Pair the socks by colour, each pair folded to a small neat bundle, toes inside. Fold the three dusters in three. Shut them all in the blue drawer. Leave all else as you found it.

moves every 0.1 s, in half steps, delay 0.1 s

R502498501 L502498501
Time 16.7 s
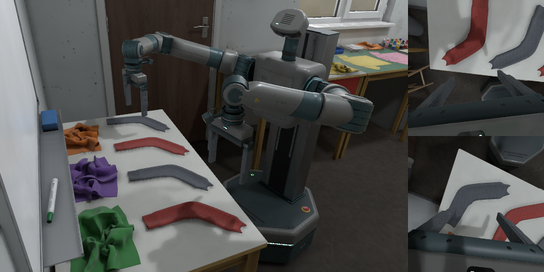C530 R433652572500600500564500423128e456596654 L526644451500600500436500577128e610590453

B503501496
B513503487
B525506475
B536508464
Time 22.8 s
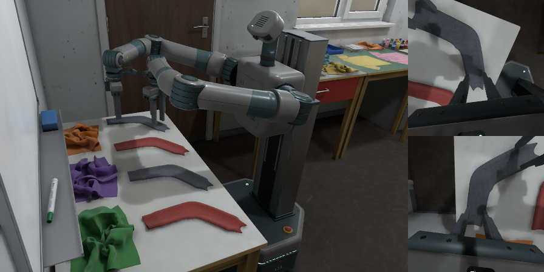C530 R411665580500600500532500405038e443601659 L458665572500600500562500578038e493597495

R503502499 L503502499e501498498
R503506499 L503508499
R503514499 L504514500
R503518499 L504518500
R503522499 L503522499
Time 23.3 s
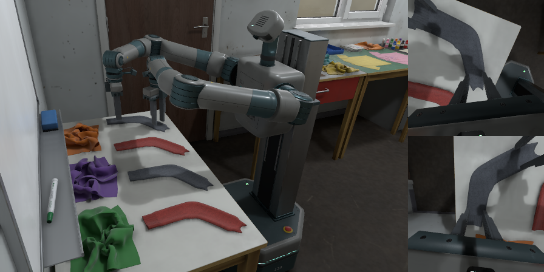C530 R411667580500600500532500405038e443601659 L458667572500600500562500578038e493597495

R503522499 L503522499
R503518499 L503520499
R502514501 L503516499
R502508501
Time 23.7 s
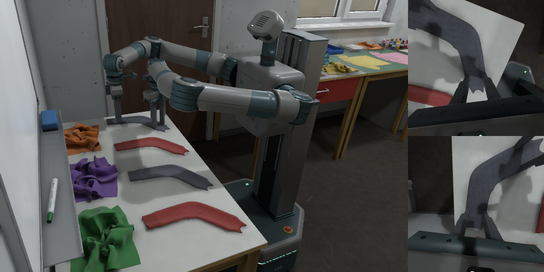C530 R411670580500600500532500405038e443603659 L458670572500600500562500578038e492599495

hold
hold
hold
R503500499500500500492 L503502499500500500492
hold
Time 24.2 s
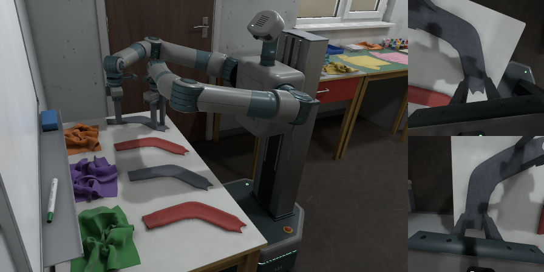C530 R411671580500600500532500405038e443604659 L458671572500600500562500578038e492599495

hold
hold
R503498499500500500494 L503502499500500500494
hold
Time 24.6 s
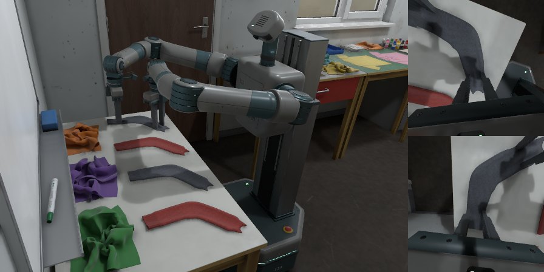C530 R411671580500600500532500405024e443604659 L458671572500600500562500578024e492599495

hold
hold
R503498499499500502493 L503502499500500500493
hold
hold
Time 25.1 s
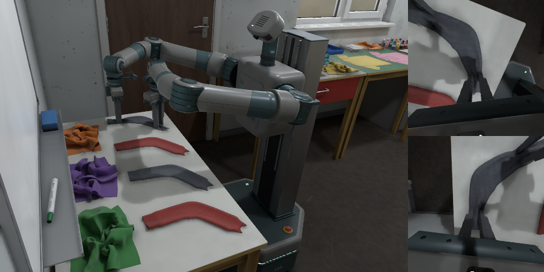C530 R411671580500600500532500405017e443604659 L458671572500600500562500578017e492599495

hold
hold
R502500501500500500494 L501502498500500500494
hold
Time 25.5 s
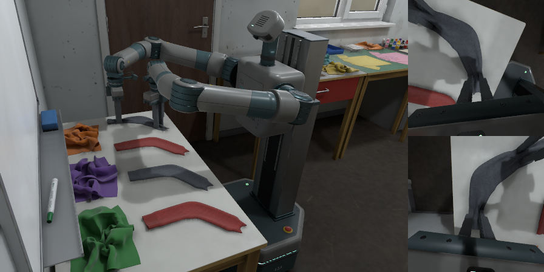C530 R411671580500600500532500405011e443604660 L458671572500600500562500578012e492599495

hold
hold
R501498498500500500496 L503502499499500502496
hold
R501498498500500500503
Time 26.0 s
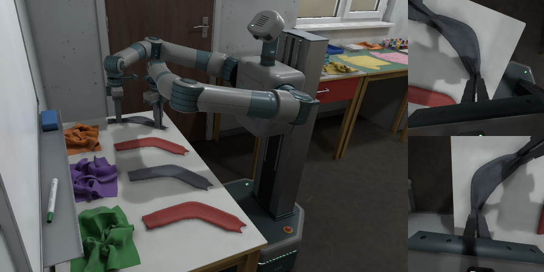C530 R411671581500600499532500405005e443604660 L458671572500600500562500578006e492599495

hold
hold
R503500499502500501495 L503502499500500500495
hold
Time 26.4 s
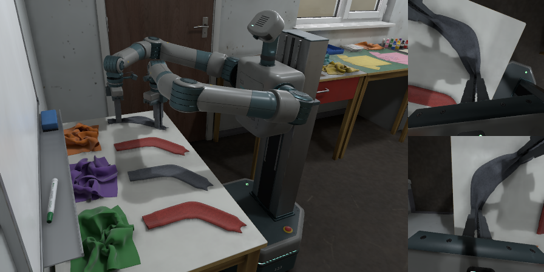C530 R411671580500600499532499405007e443604660 L458671572500600499562501578003e492599495

hold
R502500501500500500500
hold
hold
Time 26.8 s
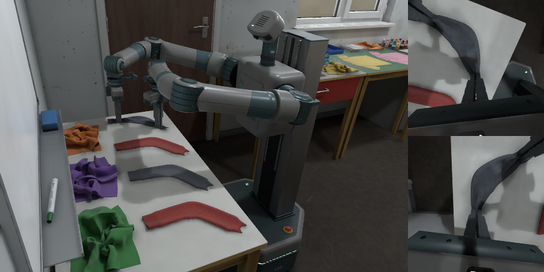C530 R411671580500600500532500405004e443604659 L458671572500600499562501578003e492599495

R503484497 L503486497
R505466493e501480492 L505468493
R507446490 L507448490
R508432486 L510434487
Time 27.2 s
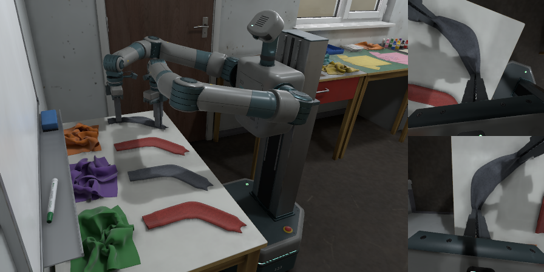C530 R411668580500600500532500405004e443601659 L458668571500600499562501578003e493597494

R511434483 L511436483
R510444481 L510444481
R512460477 L512462477
R514474473 L514474473e513482475
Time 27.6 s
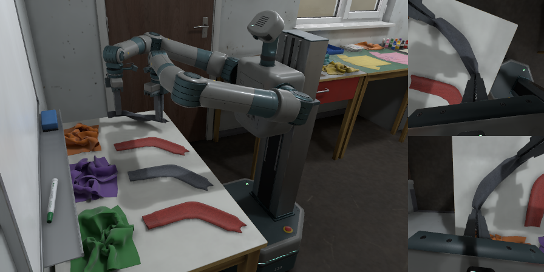C530 R412659577500600500532500405004e443597656 L459659568500600499562501578003e495592491

R517482466 L516484468
R519488460 L519488460
R523488451 L525490452501498498500
R525490446 L527490446
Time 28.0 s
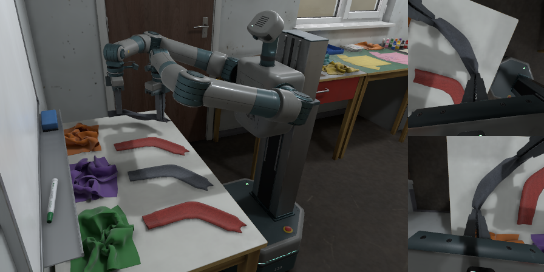C530 R415656571500600500532500405004e442595651 L462657563500600500562501578003e497590486

R530490439500498500500 L530490439
R533492433e493488440 L532492435
R535492428 L534492430
R535492422 L536492426500498500500
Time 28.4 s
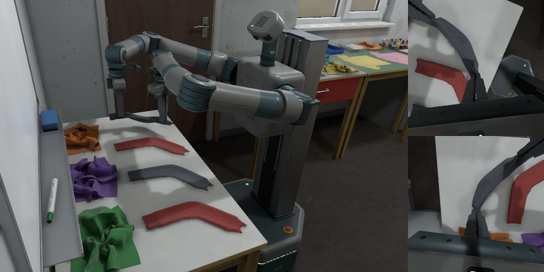C530 R419655561500600500533500405004e441593643 L466656553500600500562500579003e501590476

R537494418500498500500 L538492421
R538494414 L539494419
R539494412 L540494415
R540494411499498502500 L541494413498498499500e552502422
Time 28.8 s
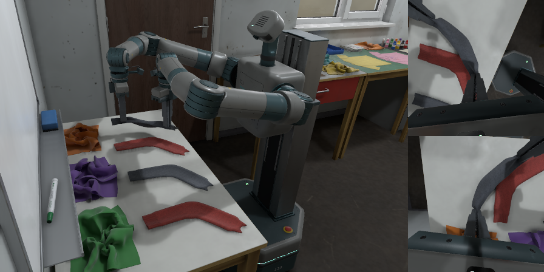C530 R425655548500600500533500406004e441592631 L472655540500600500561500579003e508591464

R543494409 L542494411e556502424
R543494409497498501500 L542494411e561502424
R543494408498498499500 L542496411501498498500e564506425
R541496409 L542496411e566510426
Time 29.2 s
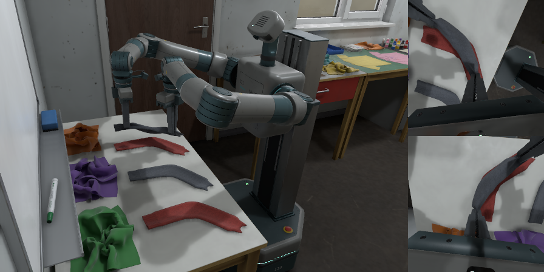C530 R431654534500600500534500406004e442591618 L478654526500600500560500580003e518591451

R541496409500498500500 L544496412
R542496411 L543496414498498499500
R541496413499498502500e523494410 L542496416498498499500
R540498417 L539498419
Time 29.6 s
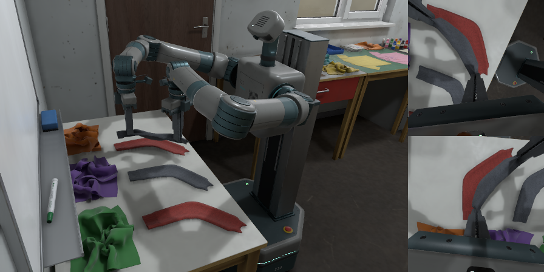C530 R438654519500600500535500406004e445591604 L485654512500600500560500580003e529592440

R538498421 L538498421
R536498424 L536498424
R536502424 L536502424
R536506424 L536506424
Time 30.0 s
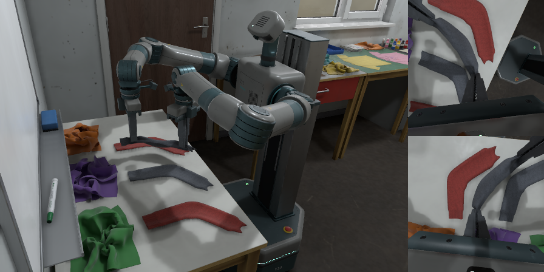C530 R443654506500600500535500406004e449590591 L491654499500600500559500580003e540594432

R538512421 L539514423
R540518421 L540518421e580522454
R539522423 L539522423
R537524429 L535522428
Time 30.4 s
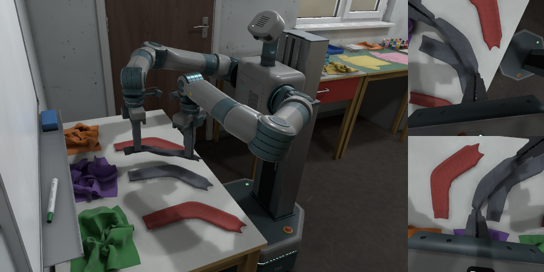C530 R449656493500600500535500406004e454592579 L497657487500600500559500580003e553598424

R529520441 L529520441
R524516454 L524516454
R514510471 L516510472
hold
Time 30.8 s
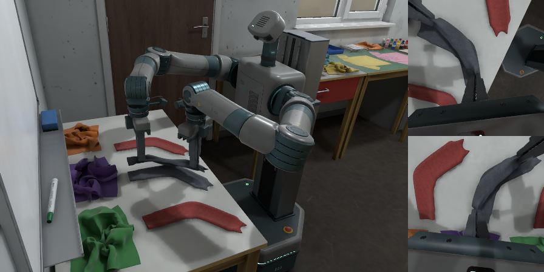C530 R453659485500600500535500406004e459595570 L501660478500600500559500580003e562601420

R503500497
hold
hold
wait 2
R500498504 L500498504
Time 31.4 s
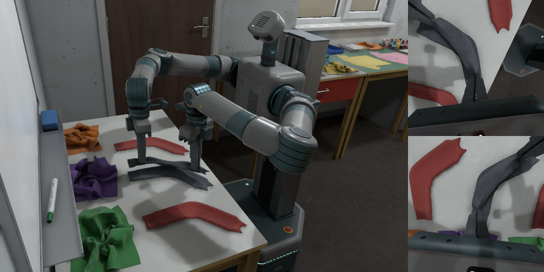C530 R454660484500600500535500407004e459595570 L501660477500600500559500580003e562602420

hold
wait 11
R503504497 L503504497
R506512492 L506512492
R509522484 L509520484
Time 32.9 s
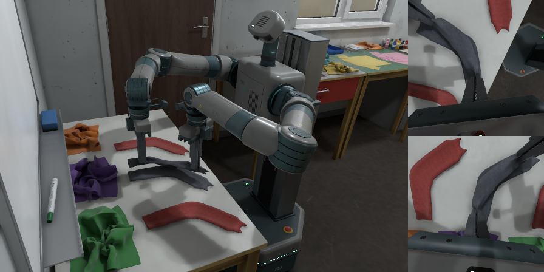C530 R454660484500600500535500406004e460595569 L501660477500600500559500580003e562602420

R510526481 L510526481
R510528481 L510528481
R510526482 L510528482
R505524487 L507524488
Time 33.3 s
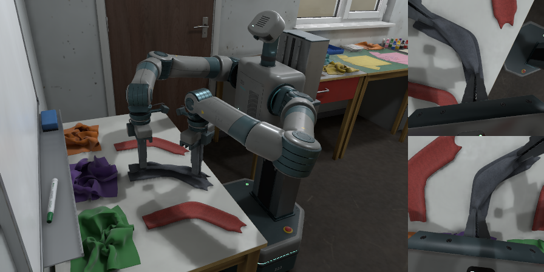C530 R455665481500600500535500406004e461598566 L503665474500600500559500580003e566605419

R505522493 L505520493
R503518497 L503516497
R503516499 L501514498
R503512499 L503512499
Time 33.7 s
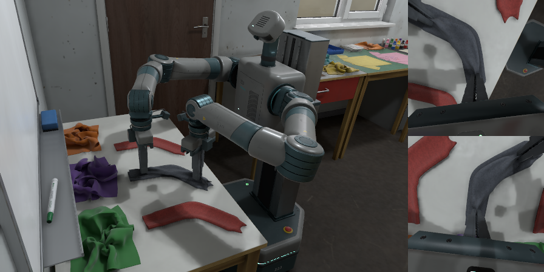C530 R456668479500600500535500406004e462601565 L503668473500600500559500580003e567607418

R502510501 L502510501
L502506501
hold
hold
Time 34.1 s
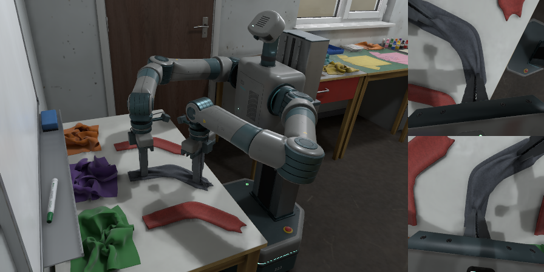C530 R456670479500600500535500406004e462601564 L503670472500600500559500580003e567608418

hold
R501498503500500500510 L501498503499500502510
R501498503500500500506 L501498503499500502506
hold
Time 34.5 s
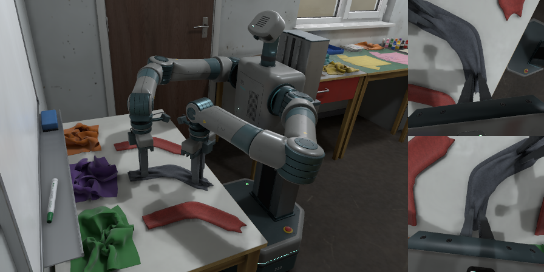C530 R456670479500600500535500406012e462601564 L503670472500600500559500580008e568608418

R501498503500500500497 L501498503500500500497
hold
L501498503500500500505
hold
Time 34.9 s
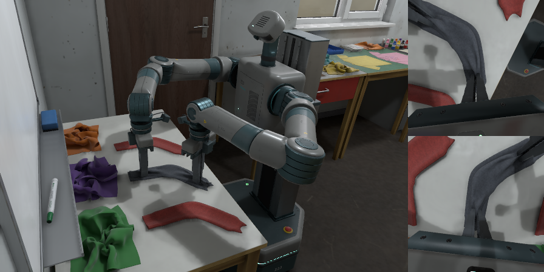C530 R456670479500600500535500406007e462601564 L503670472500600500559500580008e568608418

hold
R501498503500500500509 L501498503500500500508
hold
hold
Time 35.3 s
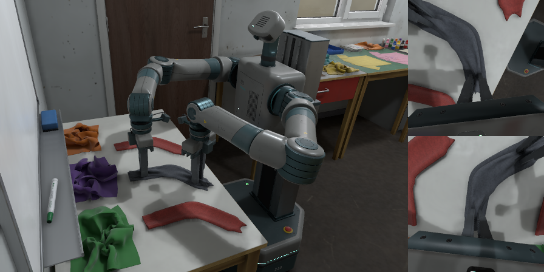C530 R456670479500600500535500406016e462601564 L503670472500600500559500580016e568608418

hold
R501498503500500500508 L500498500500500500508
hold
hold
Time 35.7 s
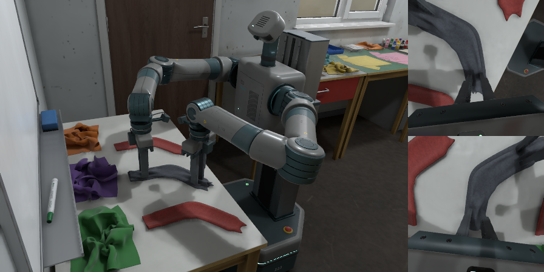C530 R456670479500600500535500406024e462601564 L503670472500600500559500580024e568608418

L501498503
R501498503500500500508 L501498503500500500508
hold
hold
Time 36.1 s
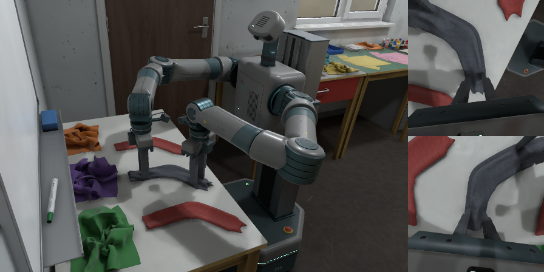C530 R456670479500600500535500406032e462602564 L503670472500600500559500580032e568608418

hold
R502496501498500499508 L501498503500500500508
hold
hold
R501498503
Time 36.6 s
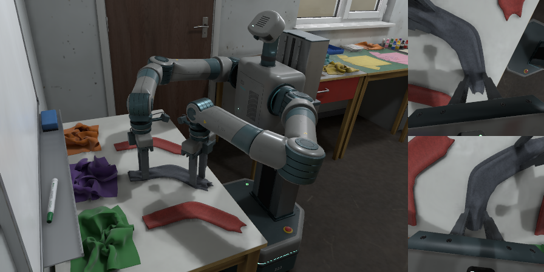C530 R456670479500600500535500406040e462602564 L503670472500600500559500580040e568608418

R501492503 L501492503
R501482503 L501482503
R501466503500500500503 L501466503500500500503
R503452503 L501452503
R503444503 L501444503
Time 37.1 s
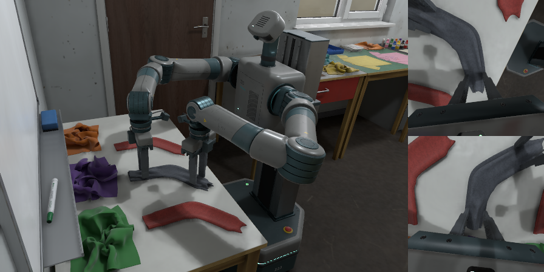C530 R456667479500600500535500406043e462599564 L503667472500600500559500580043e568606418

R503446503 L501446503e498468506
R501458503 L501458503e498476504
L501474503
hold
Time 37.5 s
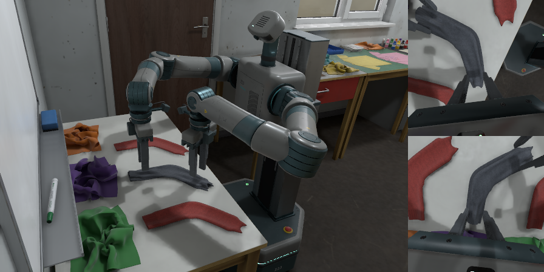C530 R456659479500600500535500407043e463596564 L503660472500600500559500580043e568602418

hold
hold
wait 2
Re504494495 L501500503e498498499
Re502492496 Le498494499
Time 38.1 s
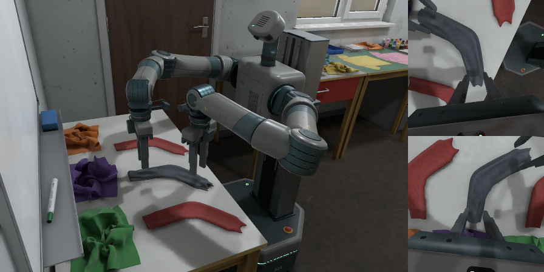C530 R456659479500600500535500406043e463595564 L503659472500600500559500580043e568602418

Re500488496 Le498490499
Re497490497 Le499488497
R501500503e497488497 Le499484497
Re495486496 Le499482497
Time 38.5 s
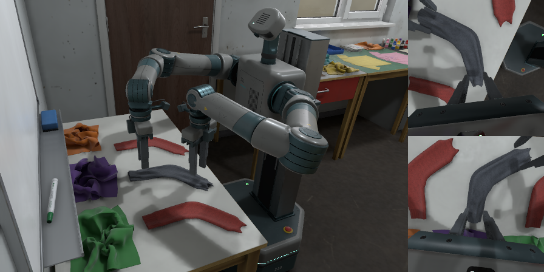C530 R456659479500600500535500406043e463593564 L503659472500600500559500580043e568600418

Re495484496 Le499478497
Re495482496 Le499476497
Re495480496 Le499474497
Re498478495 Le499474497
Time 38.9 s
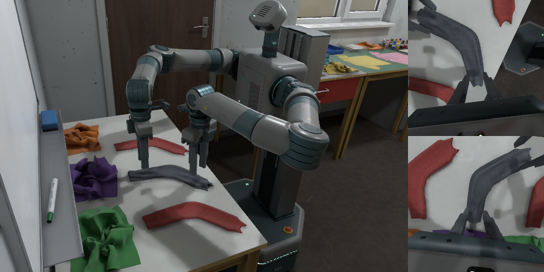C530 R456659479500600500535500406043e462589564 L503659472500600500560500580043e568596418

Re498478495 Le499474497
Re498480495 Le498472499
Re498480495 Le498472499
R501498503499500502500e500480494 Le498472499
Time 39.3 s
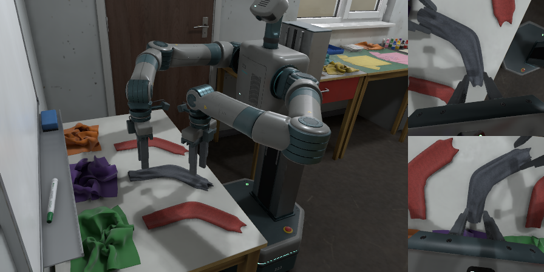C530 R456659479500600500535500406043e461585564 L503659472500600500559500580043e568591417

R501498503e500482494 L501498503e498476499
Re502482494 Le498476499
Re502484494 Le498478499
Re503488493 Le496480498
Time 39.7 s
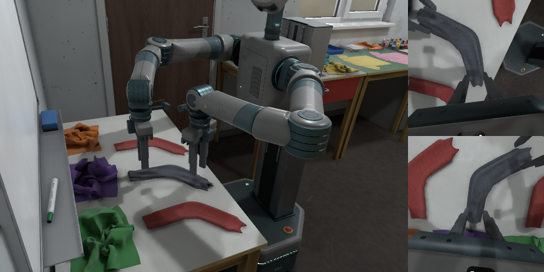C530 R456659479500600500535500406043e461582564 L503659472500600500559500580043e567587417

R501496503e503490493 L501496503e497484501
L501496503e497486501
Le497490501
hold
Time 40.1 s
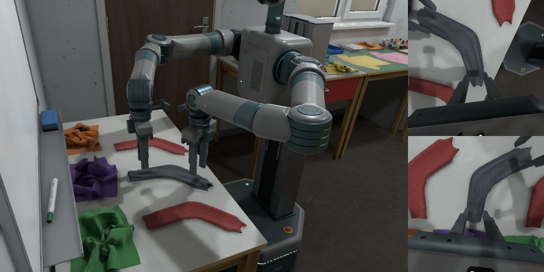C530 R456659479500600500535500406043e461580563 L503659472500600500559500580043e567584417

hold
hold
R496492516500498500500 L502496501502498505504
R489486530500498500495 L505498498505498509509
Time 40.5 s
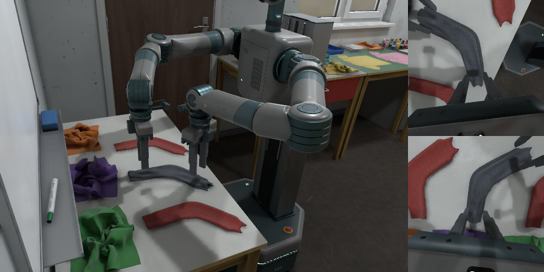C530 R456659479500600500536500407043e460579564 L503659472500600501559500580046e568584417

R482482547 L509500495511498515500
R478478556500496500500 L511500494513500521504
R472476566 L514502493518500525500
R469472574501494498500 L515502491519500527505
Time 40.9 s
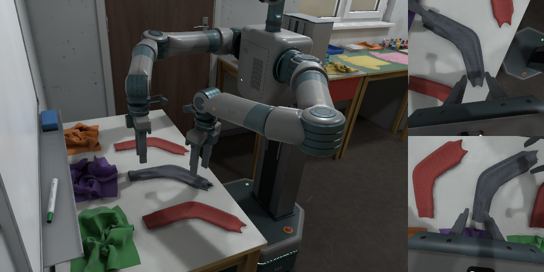C530 R452656487499600500537500407039e455577572 L505660471490599507559500581056e578586415

R465470583 L515502491522498529500
R463470588501494498500 L515504491522498531504
R459470596500494500500 L515504489522498531500
R458472599 L515504491520498530505
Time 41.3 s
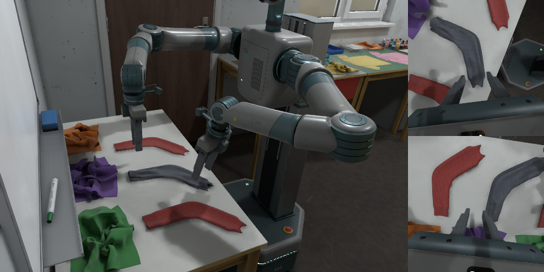C530 R446652500500600500540500408038e448573585 L507661469474595518558500581065e597588414

R457474601500496500500 L513504490517500527500
R456478603 L510504491516500524504
R456482603501496498500 L509506493512500518500
R456488605e476492592 L506508496510498513500
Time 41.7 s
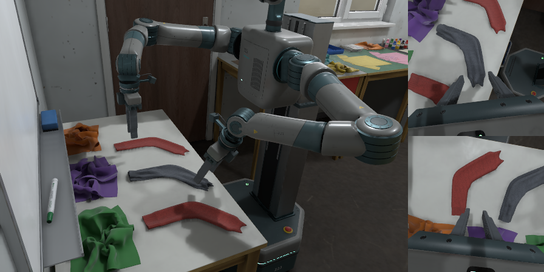C530 R439648515500600499542500409038e442571601 L509662468462588527558501581074e611589415

R454492609e480490594 L504510500
R453496617 L501514503
R450498624 L498518506
R448500628 L498522506
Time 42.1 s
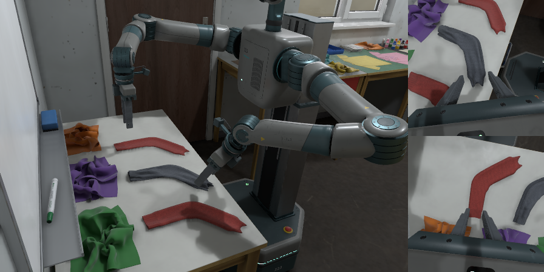C530 R431648533500600499543499410038e439570618 L509664467459587529558500582074e614590416

R450502622 L498522506
R456502609 L498522506
R466502590 L498518504
R471502573 L499516502
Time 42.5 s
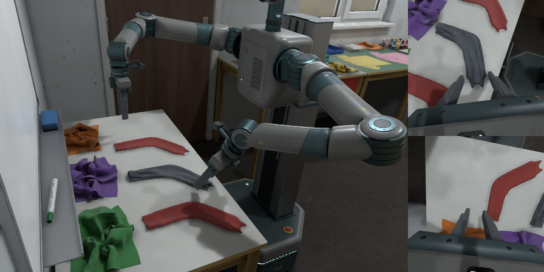C530 R424648551500600499543499410038e438571635 L508668468459587529558500582074e612591415

R477502560 L499512502
R481502551 L501510503
R485500539 L501508503
R489500530 L501506503
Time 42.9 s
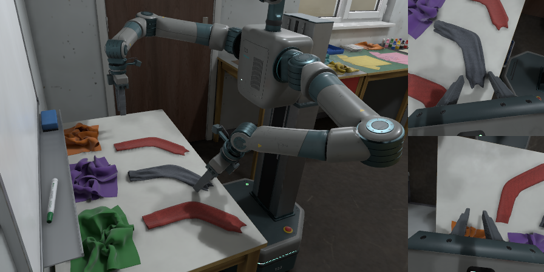C530 R420649559500600500543500410038e439572642 L508670468459587529557500582074e612591415

hold
hold
hold
R498498504
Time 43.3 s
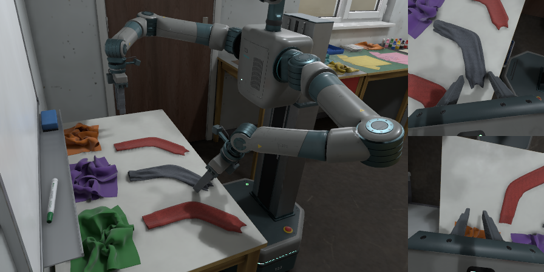C530 R419649561500600500543500410038e439572644 L508670468459586529558500582073e612592415

hold
R501498503
L502502501500500500490
hold
L500502500
